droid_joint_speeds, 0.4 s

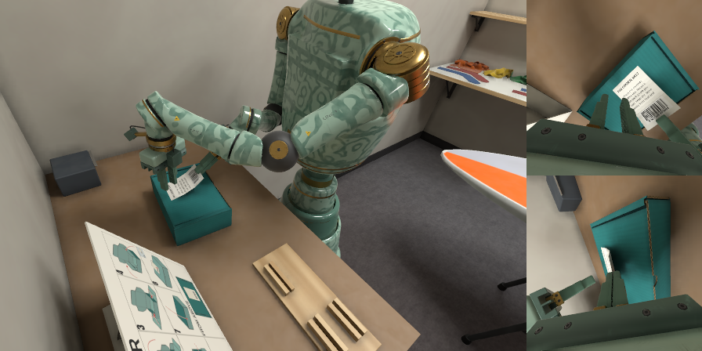R joints 12 -2 -44 110 0 -89 151, 457 6 905, 76 10 -64, -64 -9 -76, 0. L joints 61 1 -48 61 84 -128 35, 554 52 918, 1 0 -100, -79 -62 -1, 22. Torso joints 368. Base. Camera 585 665 1422, -36 -69 -62, -91 40 8

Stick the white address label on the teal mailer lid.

[-0.13, 0.02, 0.01, -0.06, -0.24, 0.28, -0.05, 0.99, -0.04, -0.16, -0.09, -0.20, -0.22, 0.26, -0.13, 0.80, 0.002, 0.000, 0.000, 0.000]
